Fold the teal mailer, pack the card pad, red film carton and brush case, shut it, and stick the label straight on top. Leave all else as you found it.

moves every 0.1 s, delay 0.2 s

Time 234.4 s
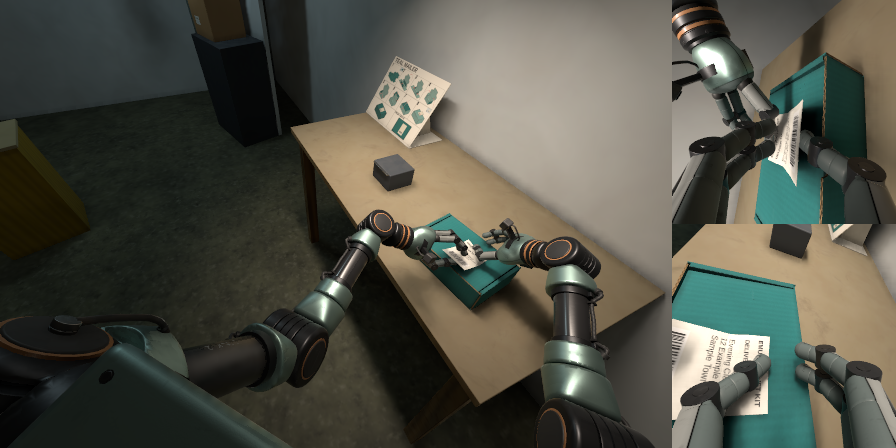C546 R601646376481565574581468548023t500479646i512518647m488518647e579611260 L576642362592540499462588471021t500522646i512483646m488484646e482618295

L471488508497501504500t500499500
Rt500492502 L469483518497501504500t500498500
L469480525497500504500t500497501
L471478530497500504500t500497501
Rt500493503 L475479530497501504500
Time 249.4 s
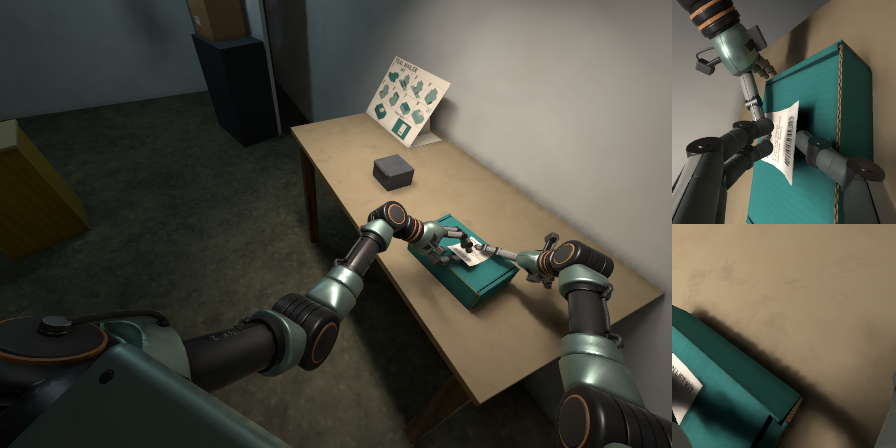C546 R622659368503581558589525462126t500397625i512602629m488602629e585605263 L581643366587549498453581465019t500518645i512482646m488482646e487612300

Rt500504502 L497500499
L497500499
Rt500503502 L497500499
L498500499
L498500499
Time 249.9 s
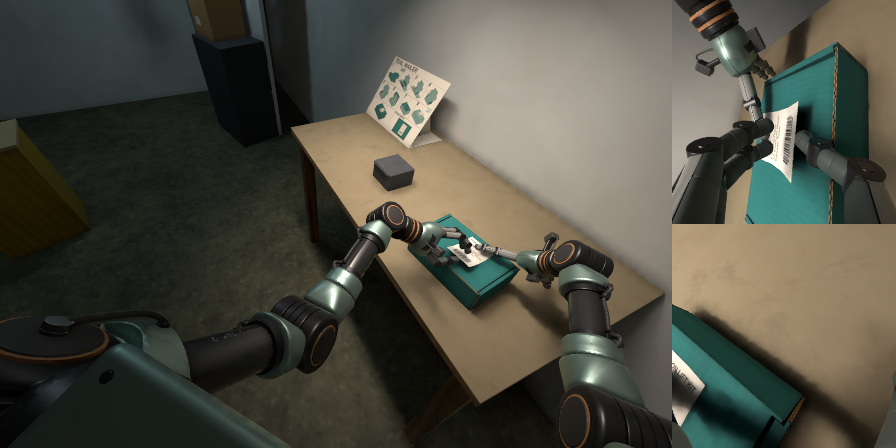C546 R621659368502581558589525462126t500398625i512602629m488602629e585605263 L580643365587549498453581465020t500519645i512482646m488482646e486613299

hold
L500500500
hold
Rt500503503
hold
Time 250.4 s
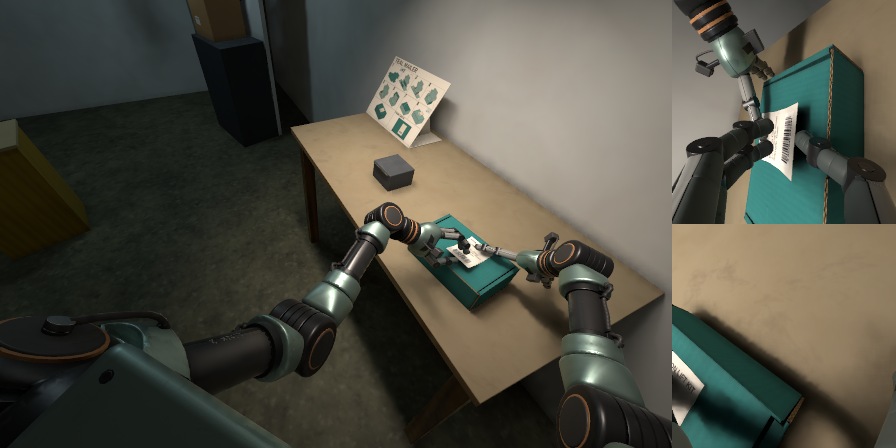C546 R622659368502581558589525462126t500398625i512602629m488602629e585605263 L579643365587550499453581465020t500519645i512482646m488482646e486614298

hold
hold
Rt500505503 L500500501
Rt500505504 L500501502
hold
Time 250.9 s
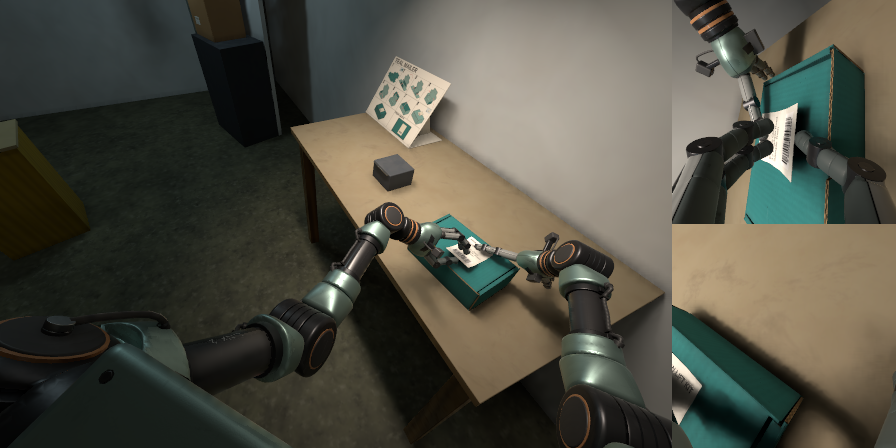C546 R622659368502581558589525462126t500397625i512602629m488602629e585605263 L579643365587550499453581465020t500519645i512482646m488482646e486614298

Rt500505504
hold
Rt500506504
hold
L498500499
Rt500506504 L496500498
L494500497
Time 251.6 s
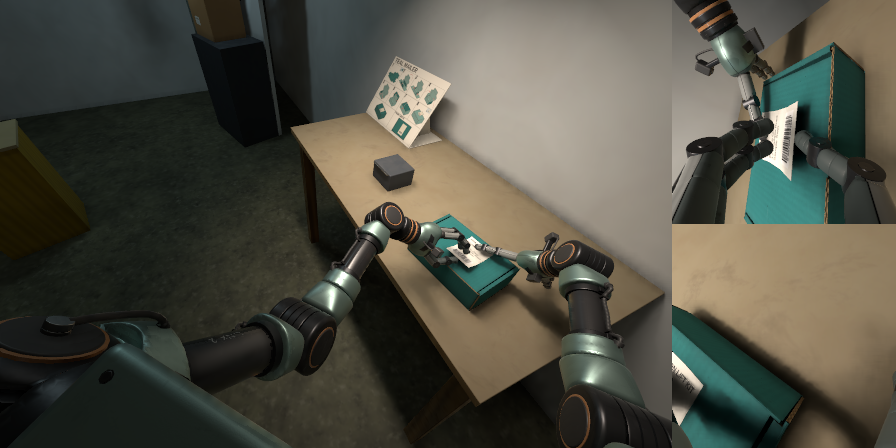C546 R622659368502581558589525462126t500397625i512602629m488602629e585605263 L579643365587549499453581465020t500519645i512482646m488482646e486614299

L492500495
L490500494
L487499494
Rt500506504 L482496497
L478494500
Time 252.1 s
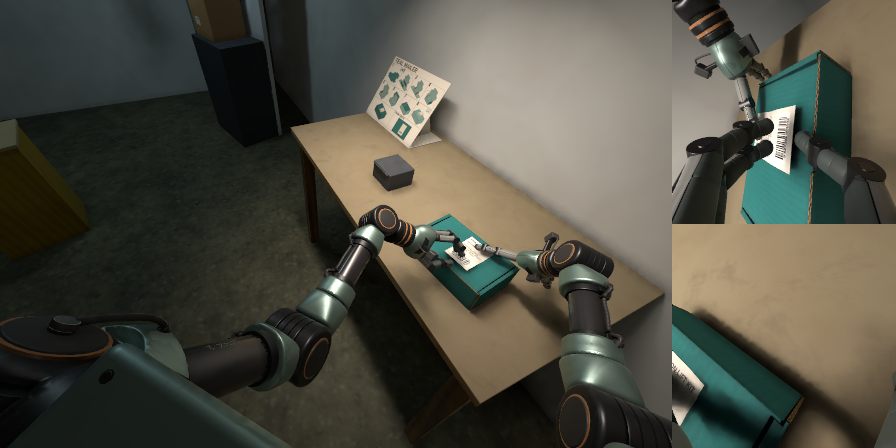C546 R622659368502581558589525462126t500398625i512602629m488602629e585605263 L575643363587550499453581465020t500519645i512482646m488482646e484617295

L474489506500500500500
L472484513
L469480519
L466478525
L468476530
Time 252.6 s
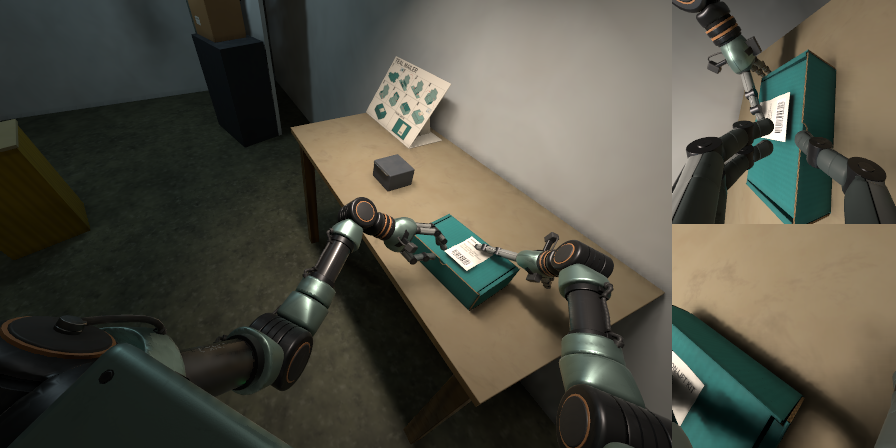C546 R622659368502581558589525462126t500398625i512602629m488602629e585605263 L561637365587550499453581465020t500519645i512482646m488482646e476621295

L474478530
L485486519
hold
hold
Rt500506505
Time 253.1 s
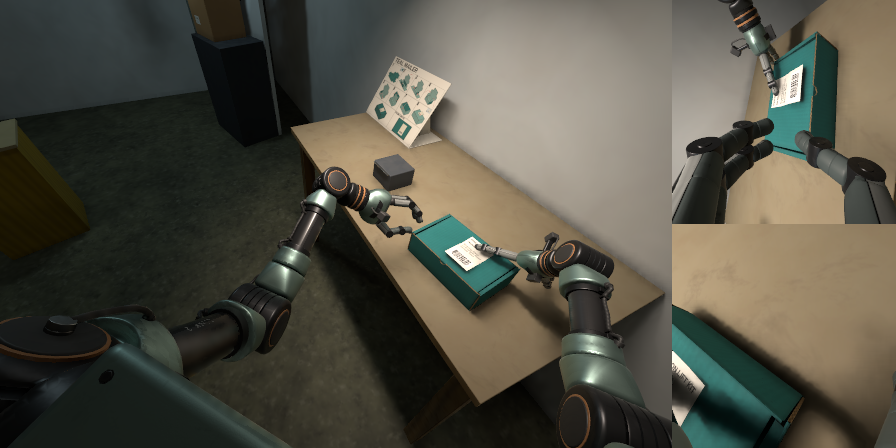C546 R622659368502581558589525462126t500398625i512602629m488602629e585605263 L548628377587550499453581465020t500519645i512482646m488482646e466616307

hold
hold
L501501500
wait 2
R500510497
R500501497
R500492497 L501500500
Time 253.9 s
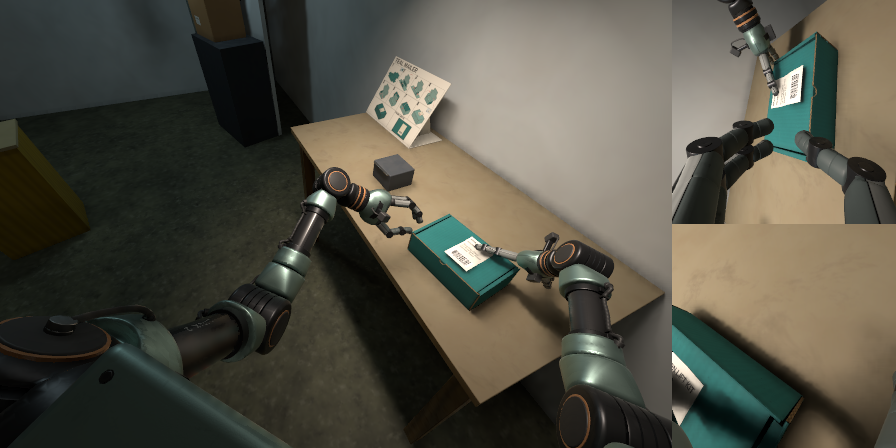C546 R622659368502581558589525462126t500397625i512602629m488602629e585605263 L548628377587550499453581465020t500519645i512482646m488482646e466616307

R500486498t500507505
R498484496
R484489488t500499500
R472496481t500495497
R477504485t500495496
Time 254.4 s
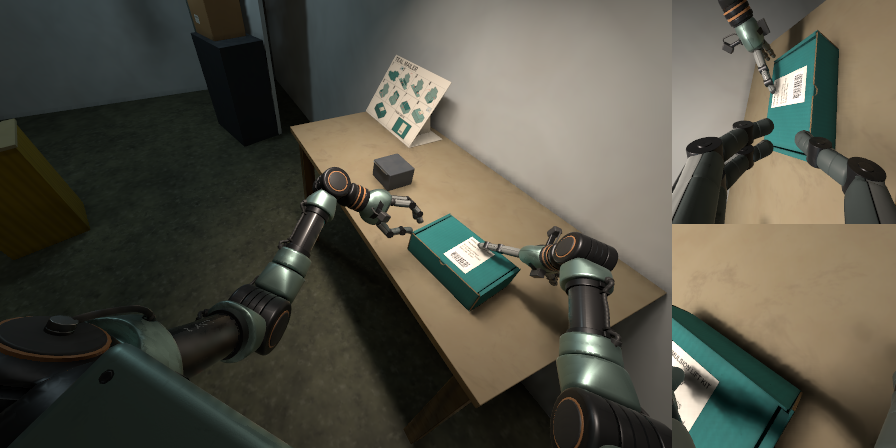C546 R620654366506583555590520461126t500404630i512602629m488602629e583607261 L548628376587550499453581465020t500519645i512482646m488482646e465616305

R491510494t500497497
R499513500t500498498
R501513500
R500512499
R499513498
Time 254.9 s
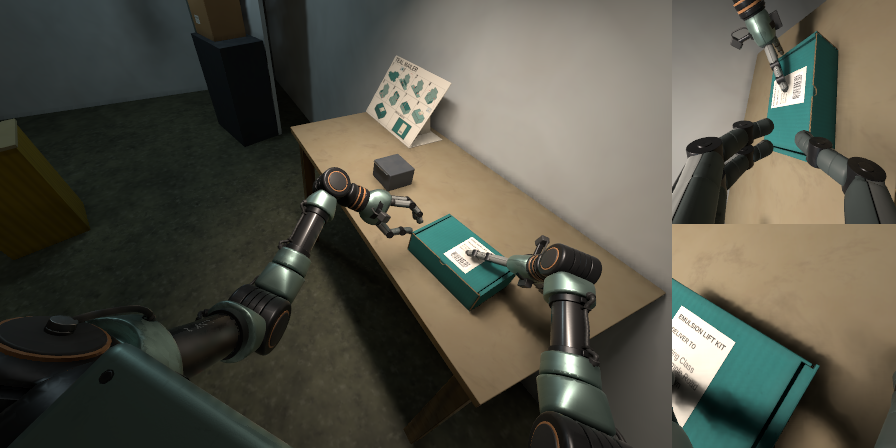C546 R613658362506583555590519461126t500398625i512602629m488602629e577614256 L548628376587550499453581465020t500519645i512482646m488482646e466616306

R499512498
R500511498
Rt500501501
R500508498
R500500498t500502501
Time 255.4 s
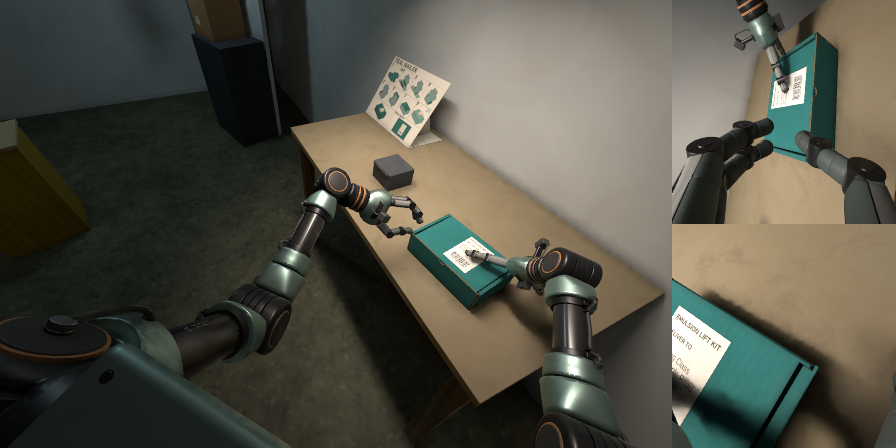C546 R614659363504582557589523461126t500397625i512602629m488602629e578614257 L548628377587550499453581465020t500519645i512482646m488482646e466616307

R500491498
R499486498t500502501
R497484497
R483489489t500499500
R472496482
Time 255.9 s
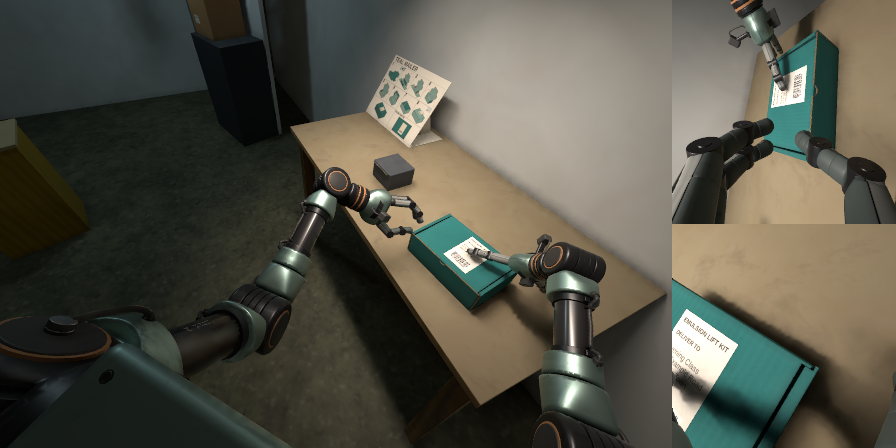C546 R613655361506583555590520461126t500399626i512602629m488602629e577614256 L548628376587550499453581465020t500519645i512482646m488482646e466616305

R478505485
R491511494
R499513499
R501513500
R501512499
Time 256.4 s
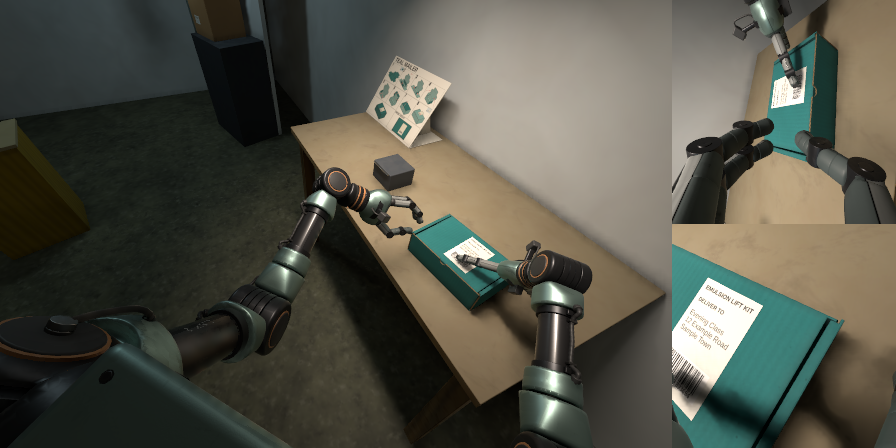C546 R605657357507583555590519461126t500398626i512602629m488602629e570619252 L548628376587550499453581465020t500519645i512482646m488482646e466616306

R500513498
Rt500502501
Rt500503501
hold
R501508498t500503501
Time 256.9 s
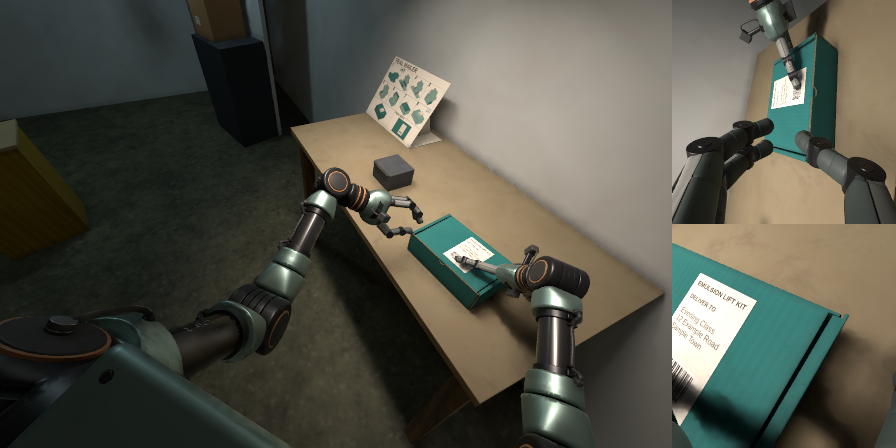C546 R605659358504582557589523461126t500397625i512602629m488602629e571619252 L548628377587550499453581465020t500519645i512482646m488482646e466616307

R502500497t500502501
R502491497
R501486498
R499484501
R493488509t500499500
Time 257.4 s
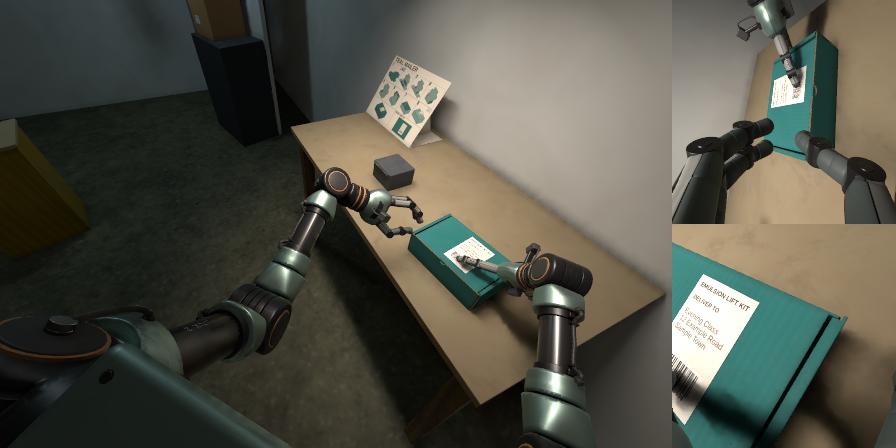C546 R605657356505583556590521461126t500399626i512602629m488602629e571619251 L548628377587550499453581465020t500519645i512482646m488482646e466616306

R488495516
R491504513
R497511505
R500513500
R500512498
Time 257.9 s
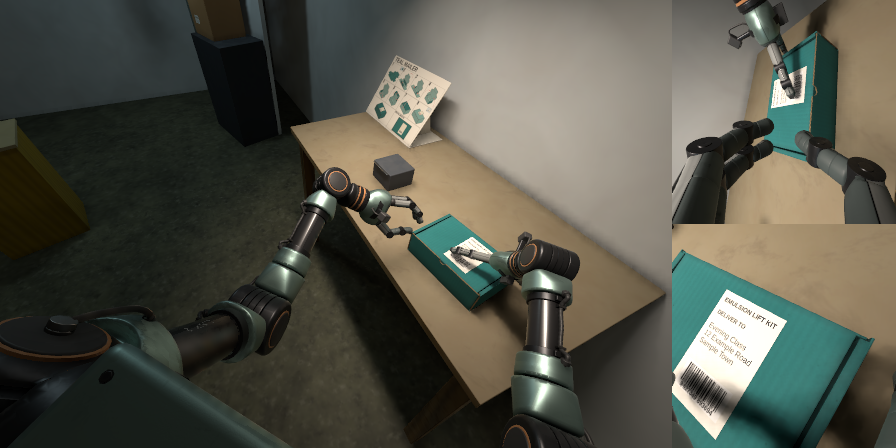C546 R602655362507583555590519461126t500398626i512602629m488602629e569616256 L548628376587550499453581465020t500519645i512482646m488482646e466616306

R500511498
R500513497
R500513497
hold
hold
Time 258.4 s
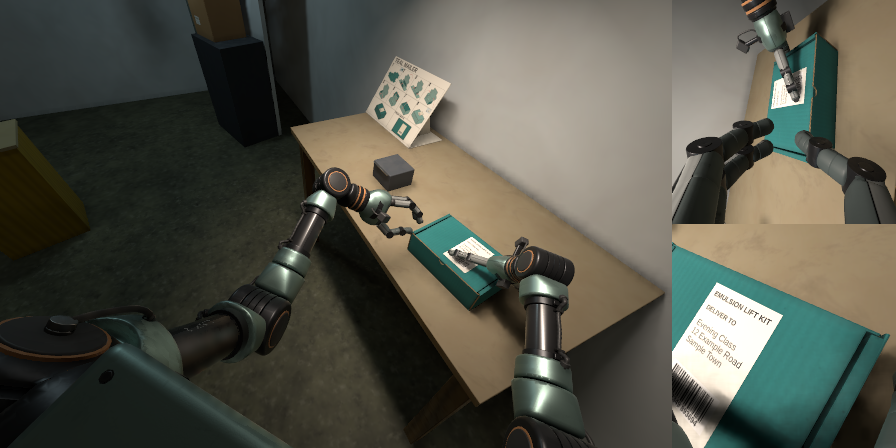C546 R602659363505582557589522461126t500397625i512602629m488602629e569617256 L548628377587550499453581465020t500519645i512482646m488482646e466616307

hold
R500509497
Rt500502501
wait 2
R500499496t500502501
R500490496497501496500
R500485497
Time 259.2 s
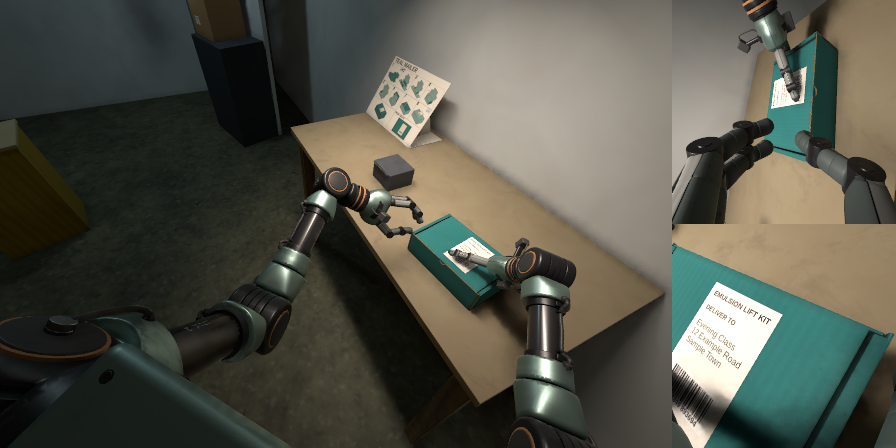C546 R602659363503582558589524461126t500398625i512602629m488602629e570617256 L548628377587550499453581465020t500519645i512482646m488482646e466616307

R502483500
R515489507t500499500
R528495515
R523504511
R509510504
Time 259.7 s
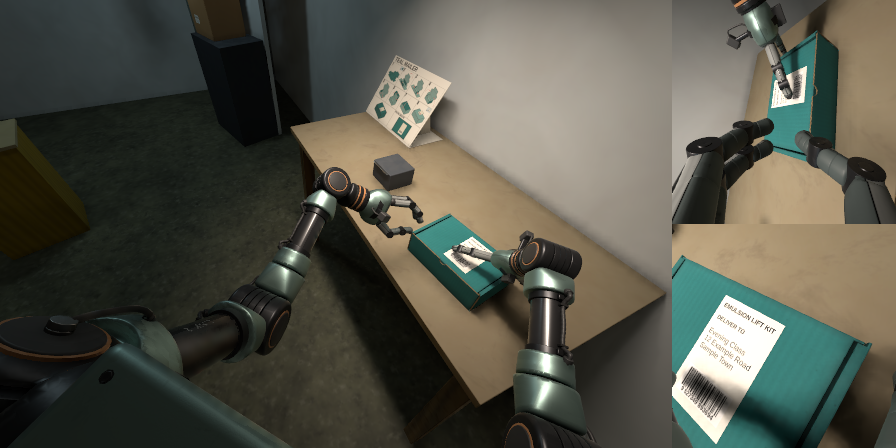C546 R604654363506583555589520460126t500399626i512602629m488602629e571615258 L548628376587550499453581465020t500519645i512482646m488482646e466616306

R501513499
R499510498
R499511498
R499513498
R499512498
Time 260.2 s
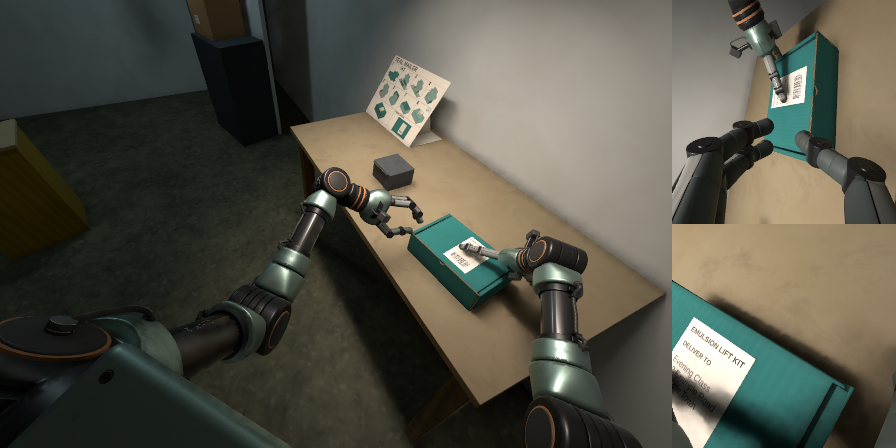C546 R610658367506583556589520460126t500397625i512602629m488602629e576611260 L548628376587550499453581465020t500519645i512482646m488482646e466616306

R499509498
R499501497
R499491497t500502501
R499486498
R501484500
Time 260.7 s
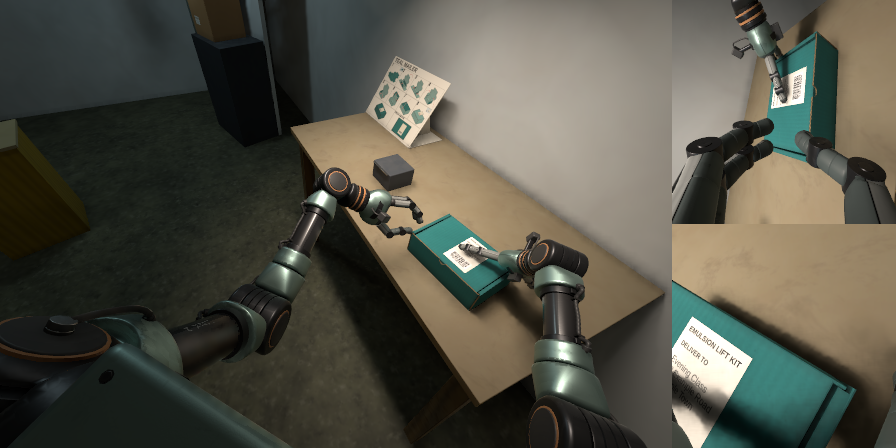C546 R611659367504582557589523460126t500397625i512602629m488602629e577611261 L548628377587550499453581465020t500519645i512482646m488482646e466616306

R514489507
R527495515t500499500
R522503512
R509509504
R500512499
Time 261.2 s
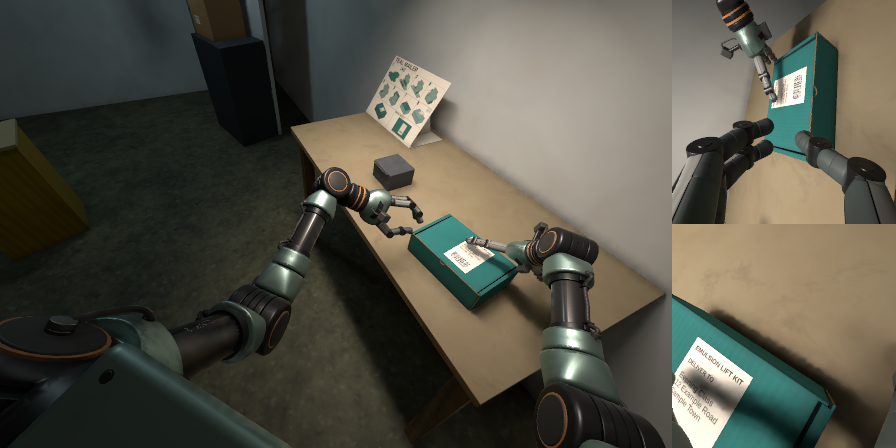C546 R616654370507583555589520460126t500398626i512602629m488602629e580605265 L548628376587550499453581465020t500519645i512482646m488482646e466616306

R498510497
R499510497t500501500
R499513497
R499513497
R499510497
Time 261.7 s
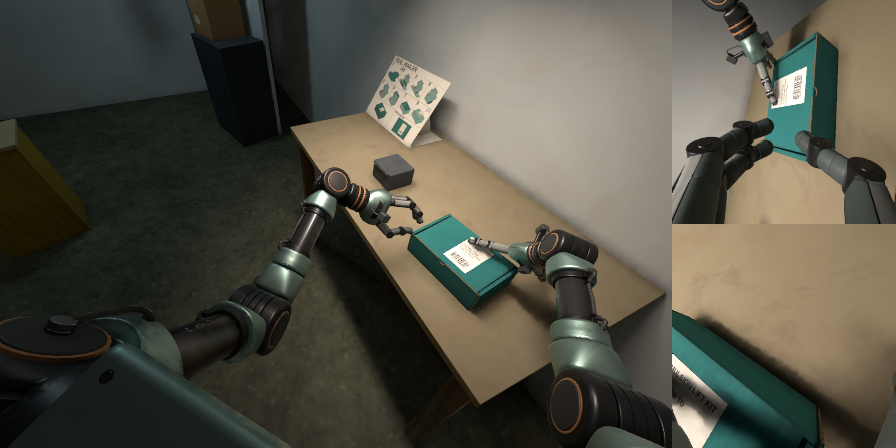C546 R619658372506582556589521460126t500397625i512602629m488602629e583602267 L548628376587550499453581465020t500519645i512482646m488482646e466616306

R500502497t500502501
R500493496
R500487497
R500485496
R505488487t500499500
